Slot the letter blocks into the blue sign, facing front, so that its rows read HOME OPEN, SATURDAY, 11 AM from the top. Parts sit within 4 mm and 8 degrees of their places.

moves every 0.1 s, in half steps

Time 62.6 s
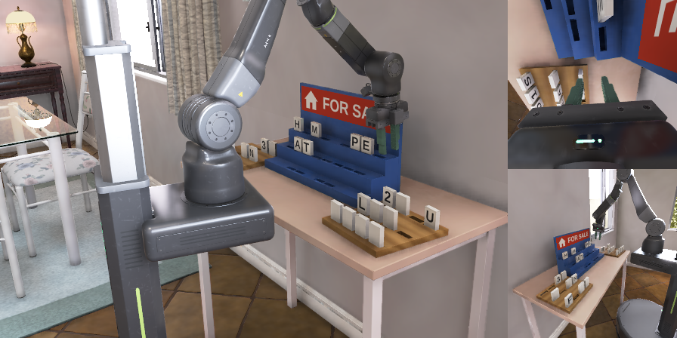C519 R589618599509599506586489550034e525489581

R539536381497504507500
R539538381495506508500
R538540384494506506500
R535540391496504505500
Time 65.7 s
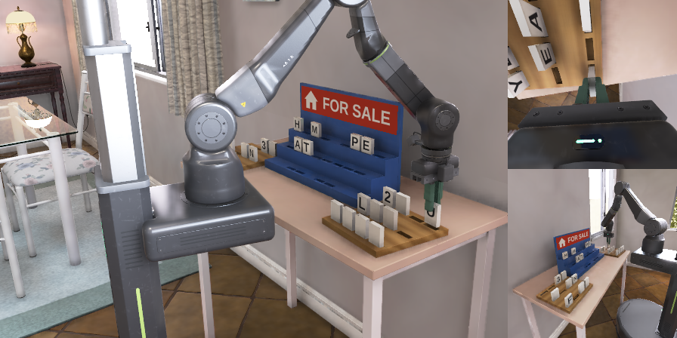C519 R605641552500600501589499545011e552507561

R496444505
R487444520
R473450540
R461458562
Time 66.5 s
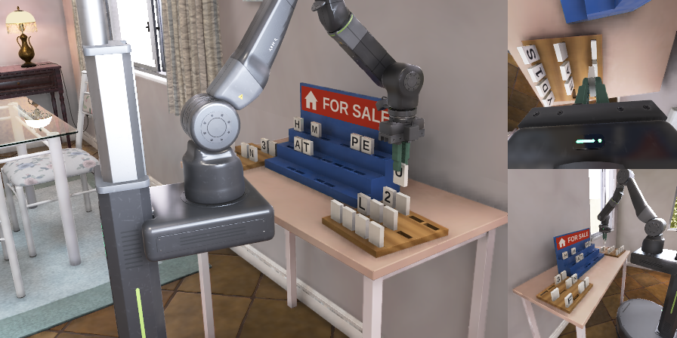C519 R589622579501600500588499547011e532492572

R431484609501496502500
R431488609
R430492610500498500500
R431494612500496500500
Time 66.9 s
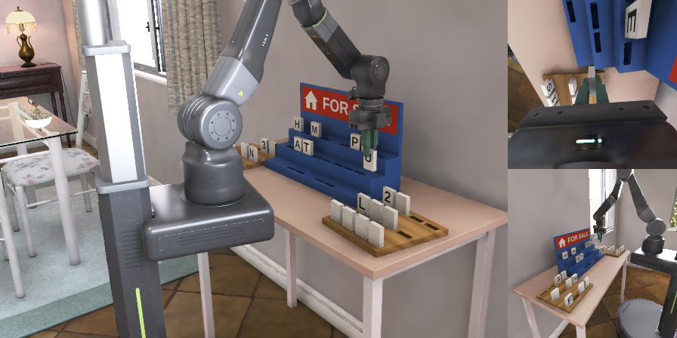C519 R574620603500600499587500549011e521489584

R431496612503496501500
R430498610503496501500
R431500609
R432502606501498502500
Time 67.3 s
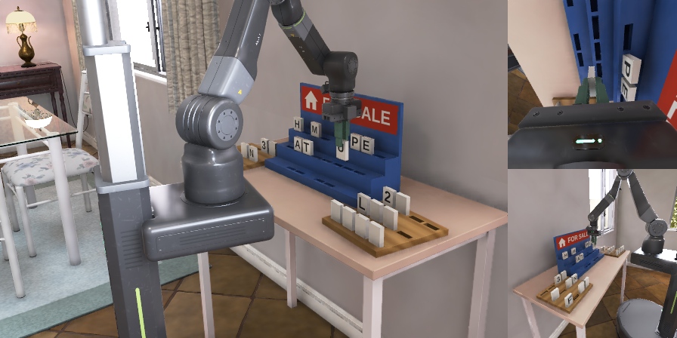C519 R559620628501600500586500551011e512489595

R434502602501496502500
R440502596
R446502588
R456502570501498502500
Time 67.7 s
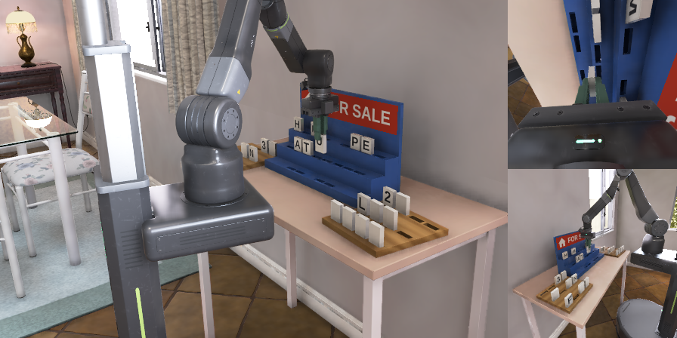C519 R546621649500600500585500553011e504491606

R465502553
R480500532502498499500
R491500513
hold
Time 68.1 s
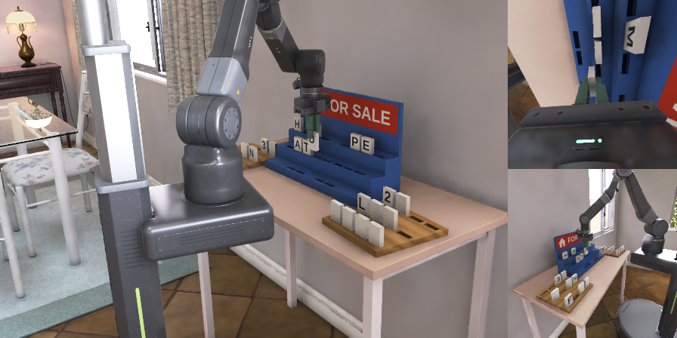C519 R543621655500600500584500554011e502493610

R499498498
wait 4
R500500496
R501500494
hold
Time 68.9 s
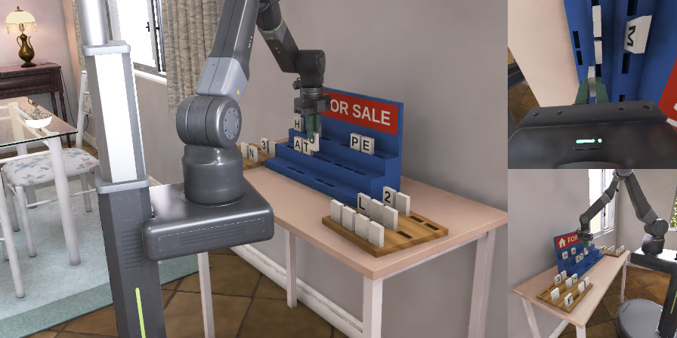C519 R543621655500600500584500554011e502493610

hold
hold
R510508505
R519518512
R516524511
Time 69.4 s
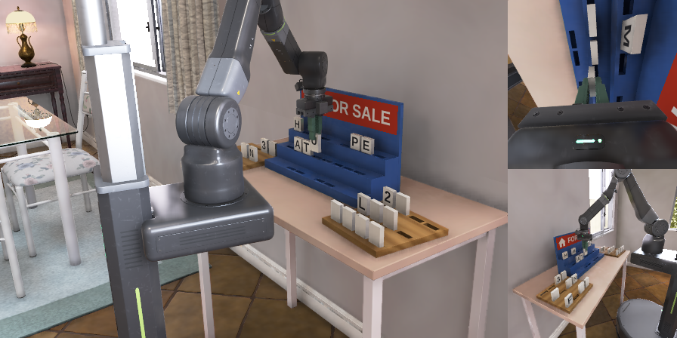C519 R545624656500600500584500554011e504495612

R508526505
R502526499
R499526498
R498520497
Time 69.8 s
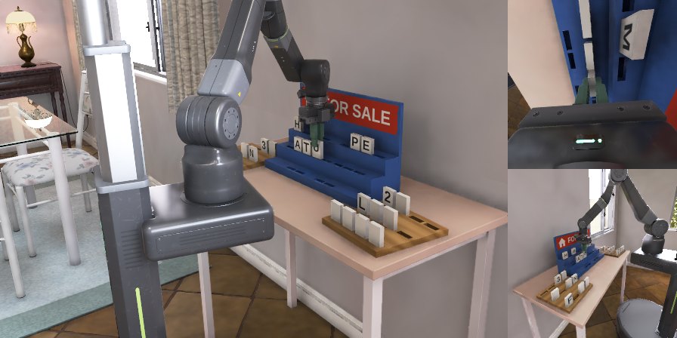C519 R546630657500600500584500554011e506499615

R499514498
hold
R499500498
R499500498
hold
R499500498500500500523
hold
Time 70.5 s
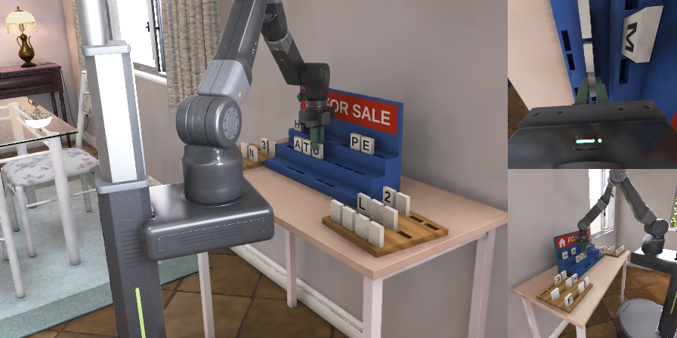C519 R546632657500600500584500554011e506500616

hold
hold
hold
hold
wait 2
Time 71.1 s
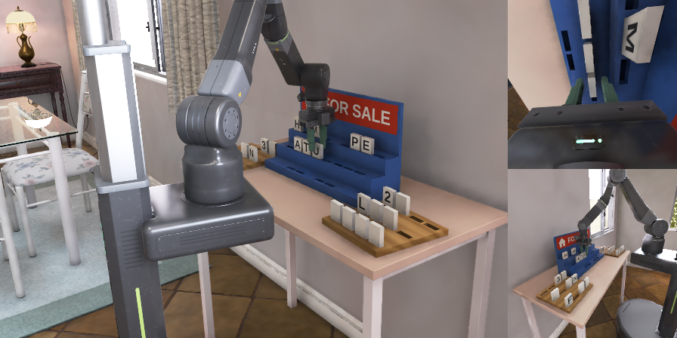C519 R546632657500600500584500554034e506500616

R499478498
R496456500
R477454512
R454462531
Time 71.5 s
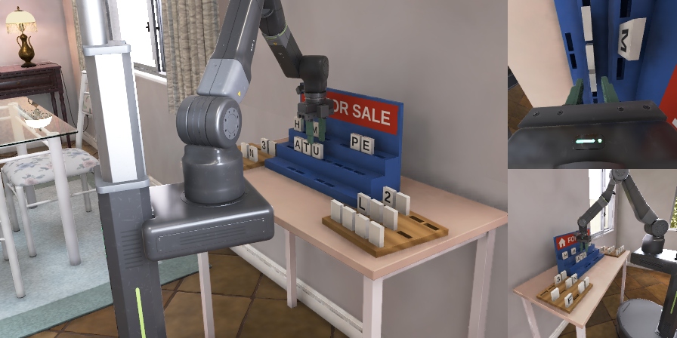C519 R544625659500600500584500554034e503497613

R434474549
R418482558
R408496565
R403508570
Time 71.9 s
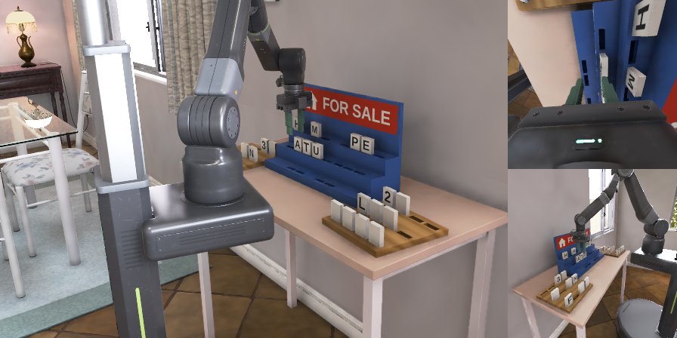C519 R527622672500600500584500554034e493496617

R401518576
R404528577
R409534573
R418538568
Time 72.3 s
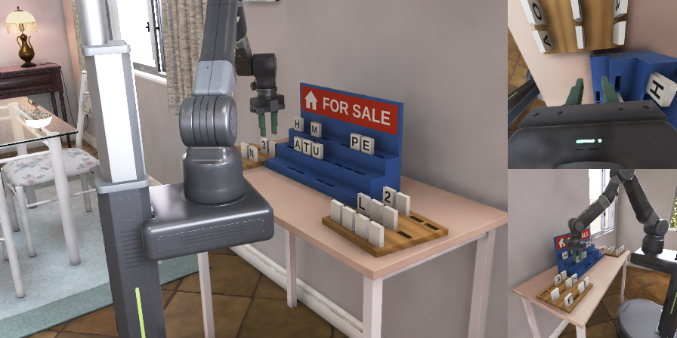C519 R506628689501600499584500554034e482504628

R433534559
R449530546
R469518526
R487508510
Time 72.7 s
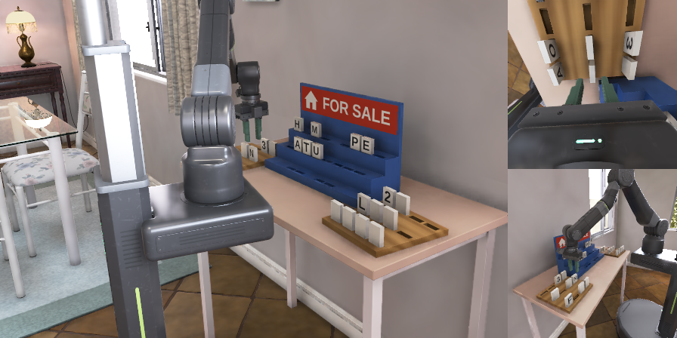C519 R495634700501600500584500554034e476512635

hold
R499500498
hold
hold
R501516497
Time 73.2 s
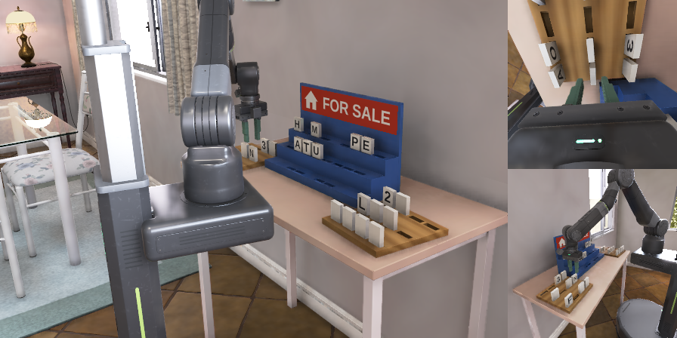C519 R494635700500600500584500554034e475512636

R503534498
R503542498
R501538497500500500466
R499526498
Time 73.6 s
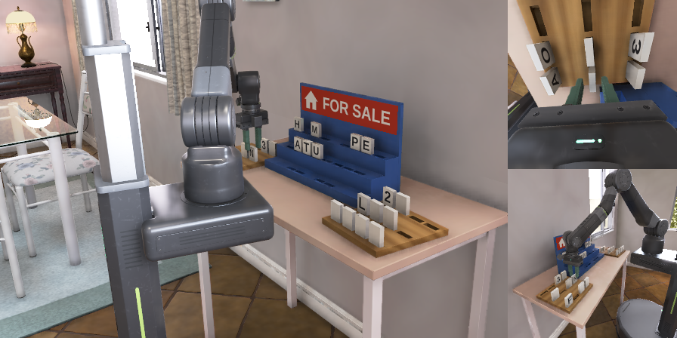C519 R495642700500600500584500554034e476517639

R499512498
R501504497
hold
hold
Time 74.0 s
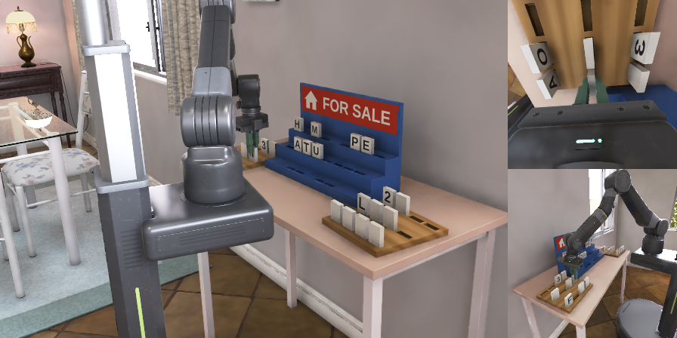C519 R495645700500600500584500554012e476518640

hold
hold
hold
R499480498
R499462498
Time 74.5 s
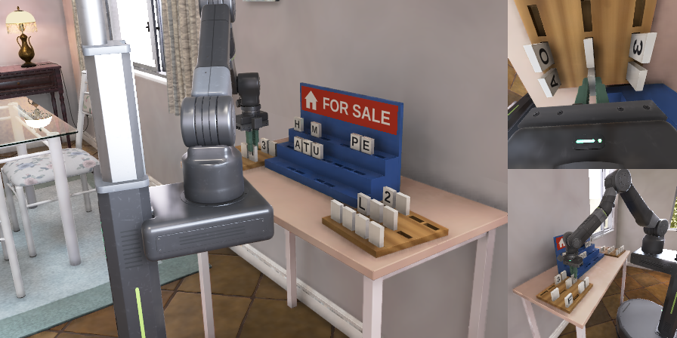C519 R495644700500600500584500554011e476517639

R501448497
R504444495
R516444480
R533446463502500499500
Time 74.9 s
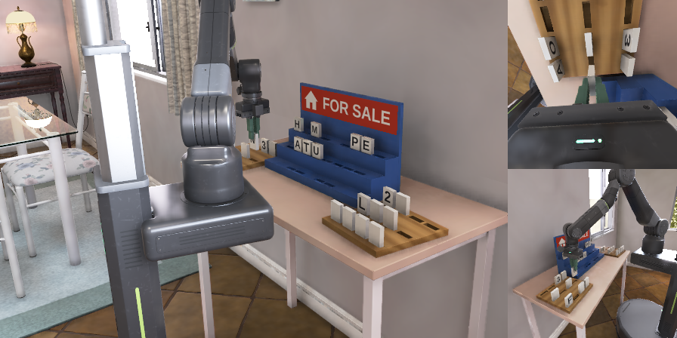C519 R497631697500600500584500554011e476510634

R552450444
R565456431502500496500
R575460420
R580462412502500496500
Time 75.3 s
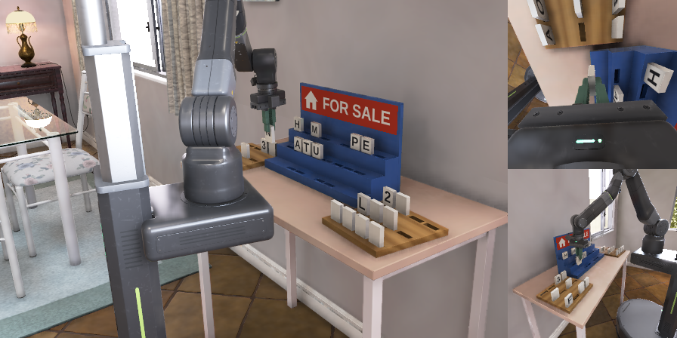C519 R512621682502600502584497554011e483498622

R585468409501500494500
R588472407501500494500
R589474409501500494500
R590478406503500493500
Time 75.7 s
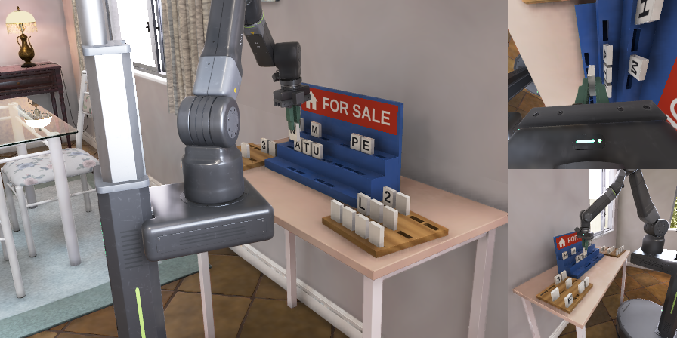C519 R529616664505600504584494554011e491490609

R592482405503500493500
R593484407503500493500
R594486408503500493500
R592488409501500494500
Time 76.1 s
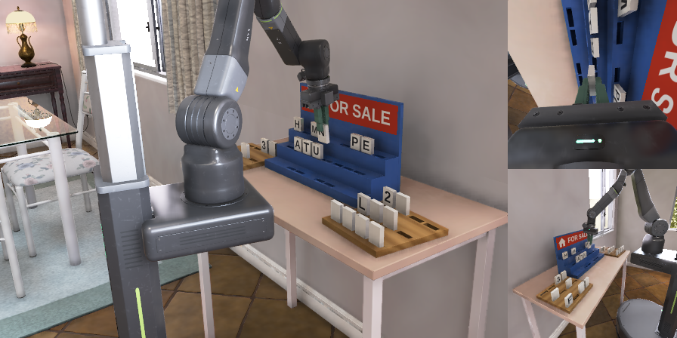C519 R549612643510599507584488553011e499485597

R592490409501500494500
R592490414503500493500
R585492421503500493500
R579494430
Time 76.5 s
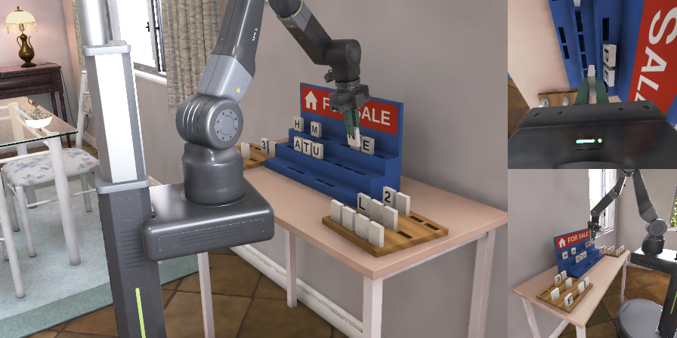C519 R571610622513599509583484553011e508484588

R567496444502500496500
R554498459502502496500
R533498477
R515498490501500497500
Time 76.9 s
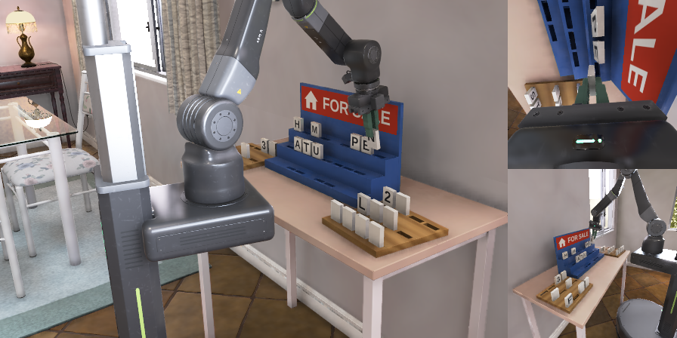C519 R581610615515598510583482553011e514485584

hold
R499498498
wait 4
R497498499
hold
R497498499
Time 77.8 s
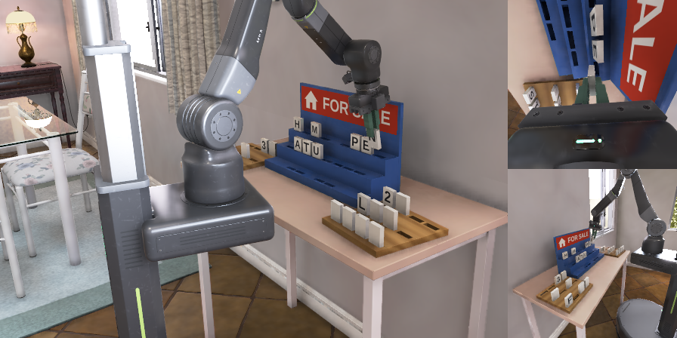C519 R581610615516598510583481553011e514485584

hold
hold
R512510504
R522520510
R519526507
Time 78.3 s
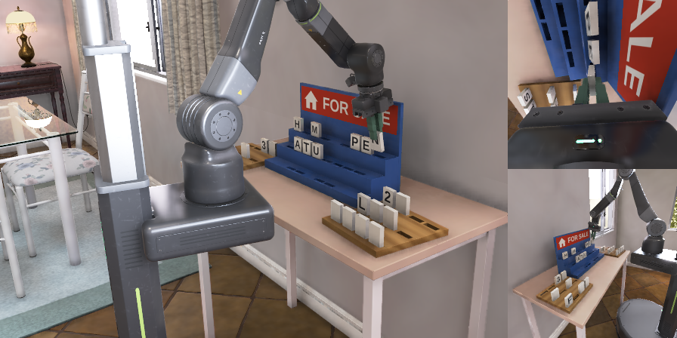C519 R585613616516598510583481553011e517487586

R509526504
R501526502500500500500
R499522498498500501500
R499516498499500503500
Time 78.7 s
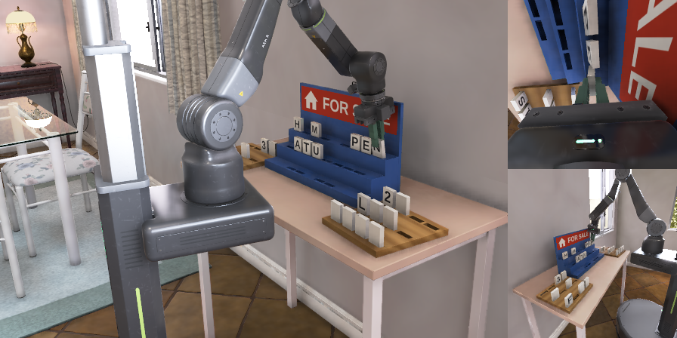C519 R586619617515598509583482553011e521490588

R500510500499500503500
hold
R499500498498500501500
hold
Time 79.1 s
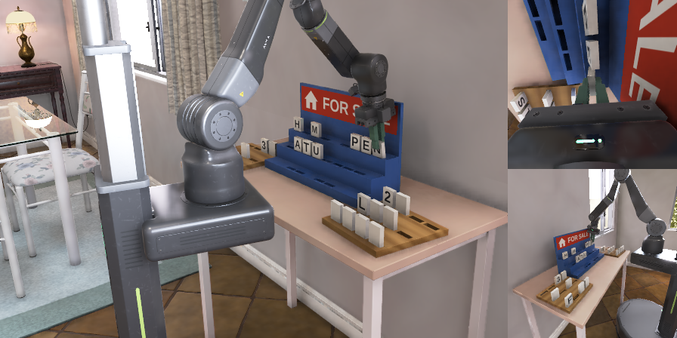C519 R586620617514599509583484553011e522491589

hold
R497500499500500500528
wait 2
R498498497
hold
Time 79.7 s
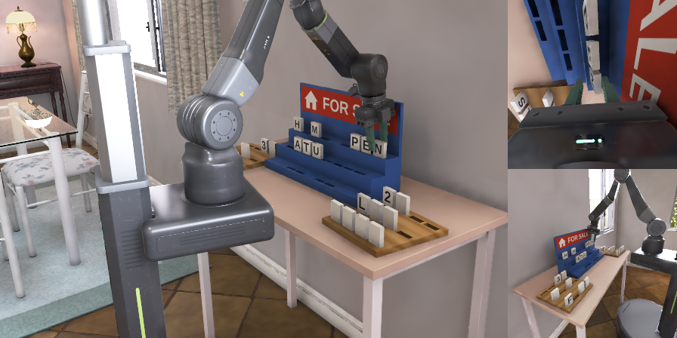C519 R586620617514599509583484553039e522491589

hold
hold
hold
hold
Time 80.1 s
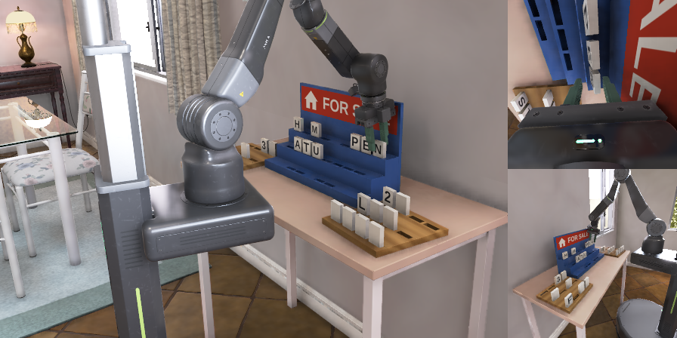C519 R586620617514599509583484553039e522491589

R499478498500500500495
R500460496
R502468477499502503500
R507492455498504504500
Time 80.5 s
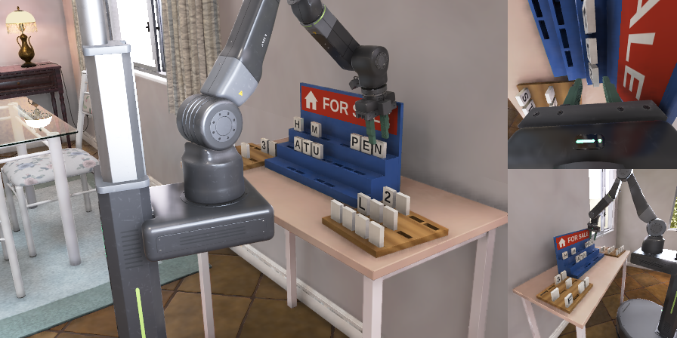C519 R586615616514599509583484553039e520489586

R511516434497504507500
R512530422495504508500
R514540413495506508500
R514546409495506508500
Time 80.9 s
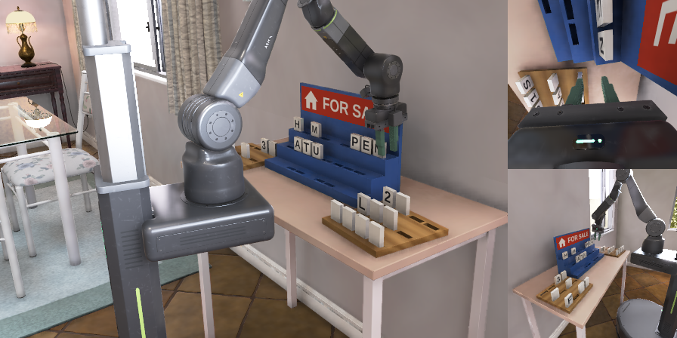C519 R589621599508600505586491550034e527491582

R515548411494506509500
R514548416494506509500
R511544427495506508500
R508536441496504505500
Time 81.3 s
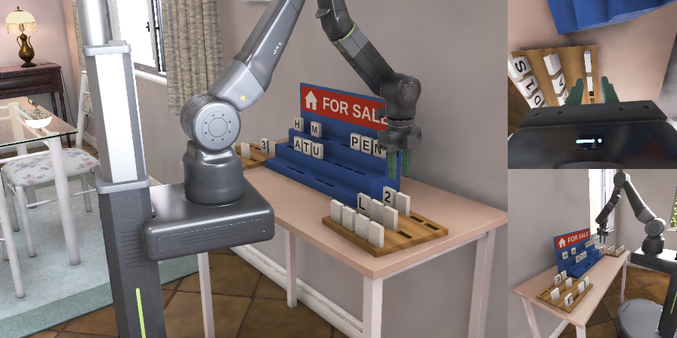C519 R592631580501600502589498546034e538497576

R504522465
R501508483
R500500496
hold
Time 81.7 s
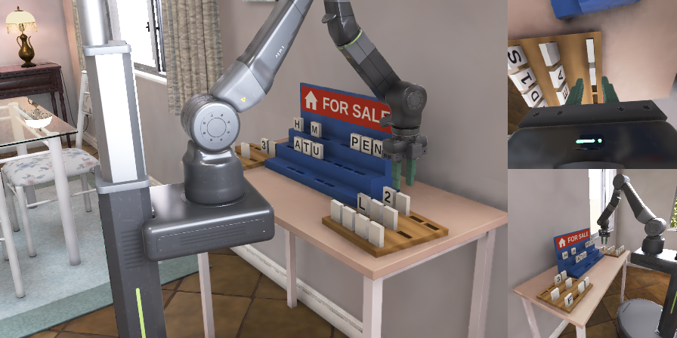C519 R593634575500600500589500545034e541499574

hold
hold
R499518498
R501536497
R500542500
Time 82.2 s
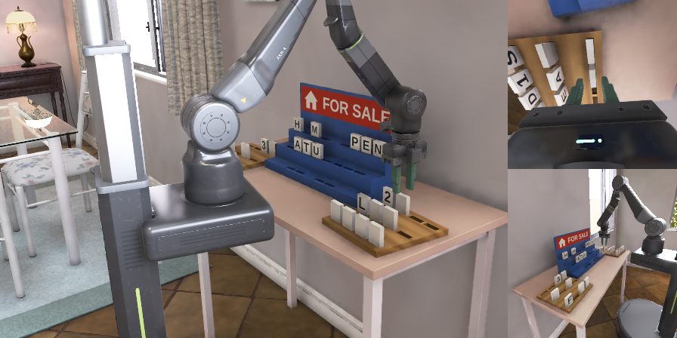C519 R593639575500600500589500545034e544502575

R500538500500500500466
R497526499
R497512499
R497504499
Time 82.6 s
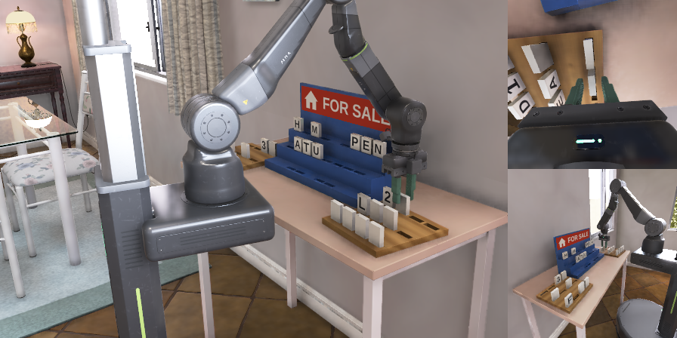C519 R593645575500600500589500545034e547506577

hold
hold
hold
hold
R499482498
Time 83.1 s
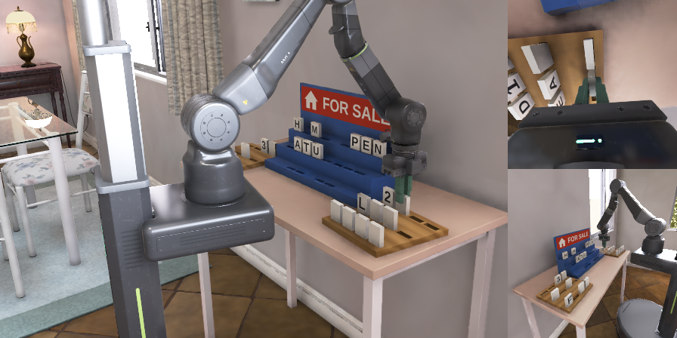C519 R593645575500600500589500545011e547506577

R499462498
R497448499
R497442499500504500500
R490438495497516499500
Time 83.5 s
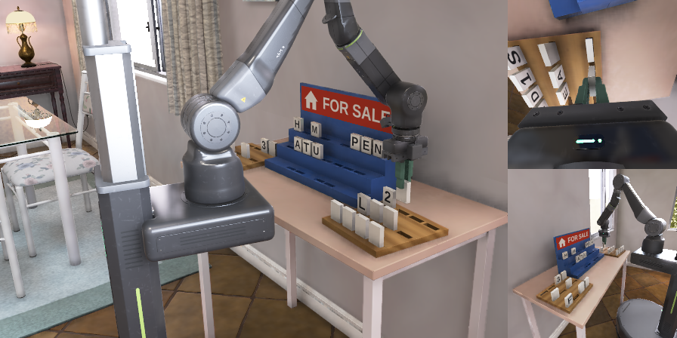C519 R593633575500600500591500543011e541499574

R480438494493532497500
R466444510493548497500
R454454531493562497500
R441466553495574496500
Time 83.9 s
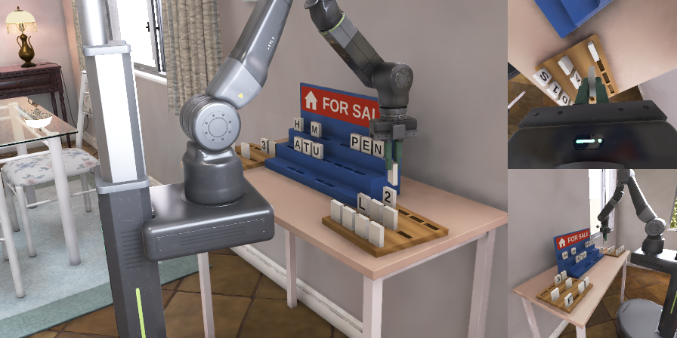C519 R585622579502600494600498503011e529490575

R431476574500582496500
R424484590501590494500
R422490598501596494500
R420498602504598495500
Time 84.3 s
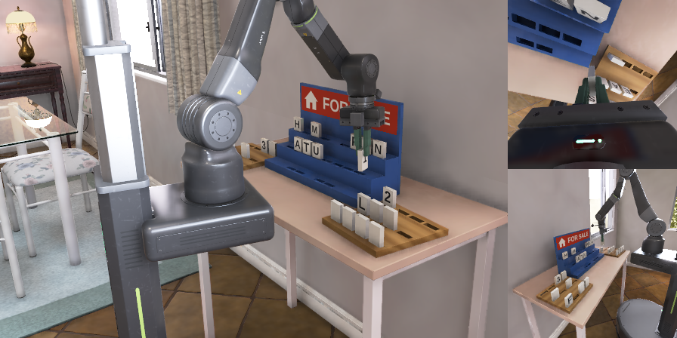C519 R568619599502600493579494439011e517486583

R422502605504600495500
R423508607505602497500
R423512607507600496500
R424512609507600496500
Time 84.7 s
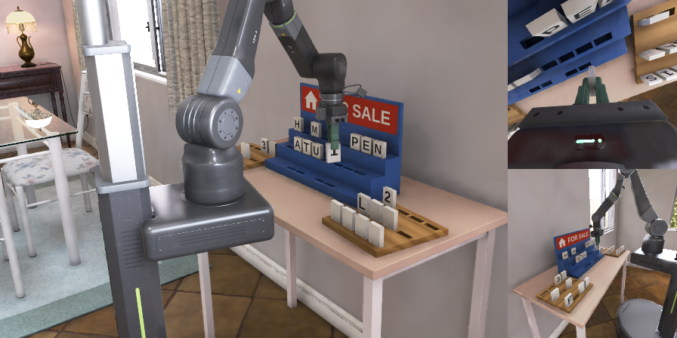C519 R552621623502600495514494401011e508487594

R426514608506600499500
R427516609506596499500
R429518608506590499500
R432518602506580499500
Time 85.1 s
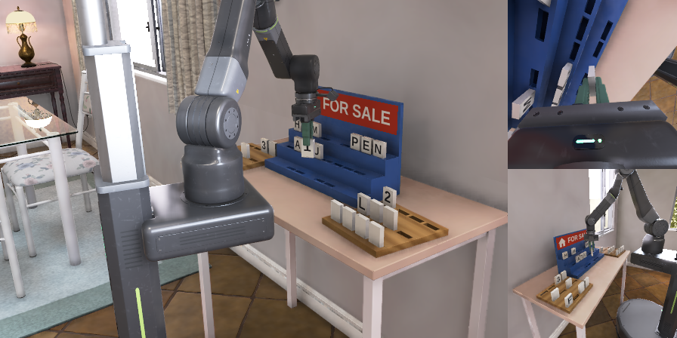C519 R538624645501600497453497412011e500491607

R437516596506572501500
R447514581506560501500
R459510563503546501500
R475506539503528501500
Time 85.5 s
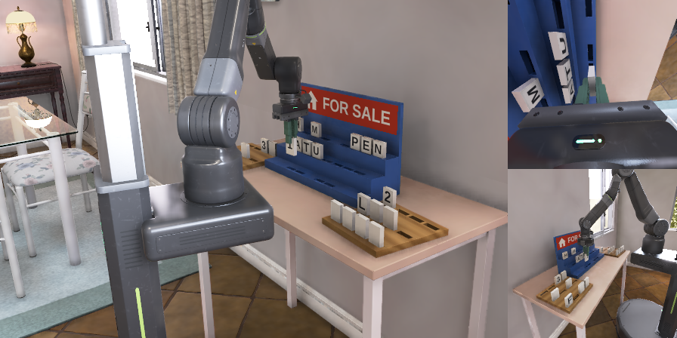C519 R525627664500600499417499444011e493496616

R489502516503514501500
R498500504
hold
hold
hold
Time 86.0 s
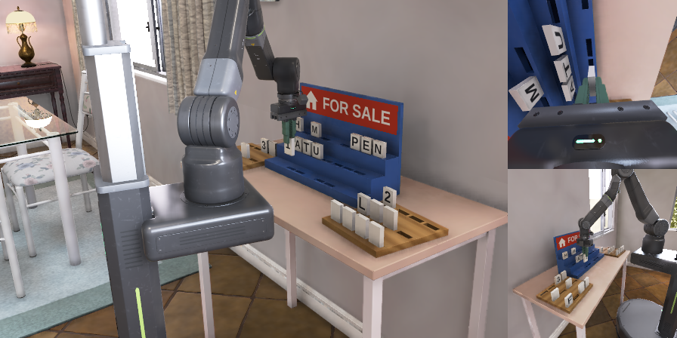C519 R525628665500600500415500447011e493496617

hold
hold
R501498497
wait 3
R502514496
R504530495
R503540498
